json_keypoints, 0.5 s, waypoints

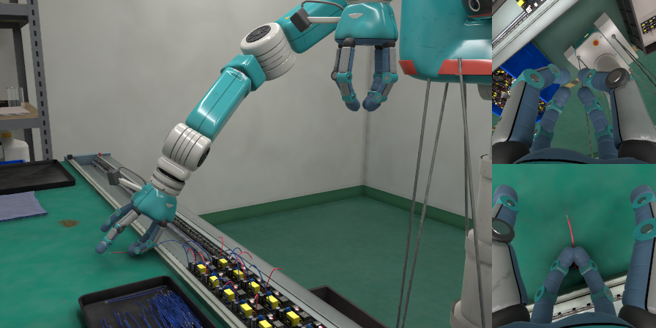R 594 -428 15, 46 -24 -86, -87 -34 -37, 65, tips 0 -73 123, 72 0 123, 0 5 120, -6 0 121. L 413 -68 295, 1 -1 -100, 0 -100 1, 16, tips 0 15 123, 15 0 123, 0 -15 123, -15 0 123. Camera 943 304 348, -64 -74 -22, -76 65 0
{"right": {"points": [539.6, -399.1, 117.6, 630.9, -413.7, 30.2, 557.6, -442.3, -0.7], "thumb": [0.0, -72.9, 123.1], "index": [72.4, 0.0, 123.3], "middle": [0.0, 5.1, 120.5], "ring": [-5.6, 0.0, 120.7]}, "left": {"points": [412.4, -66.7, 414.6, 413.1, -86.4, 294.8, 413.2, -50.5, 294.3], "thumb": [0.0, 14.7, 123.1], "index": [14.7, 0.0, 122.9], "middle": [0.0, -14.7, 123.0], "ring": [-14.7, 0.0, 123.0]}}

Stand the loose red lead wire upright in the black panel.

{"right": {"points": [526.3, -392.6, 172.1, 611.3, -409.8, 82.1, 550.8, -433.4, 56.6], "thumb": [0.0, -72.5, 123.2], "index": [72.3, 0.0, 123.3], "middle": [0.0, -3.8, 114.5], "ring": [3.8, 0.0, 114.5]}, "left": {"points": [414.6, -43.1, 409.3, 421.2, -80.6, 294.1, 422.1, -44.8, 288.2], "index": [14.7, 0.0, 122.7], "middle": [0.0, -14.7, 122.7], "ring": [-14.7, 0.0, 122.7]}}
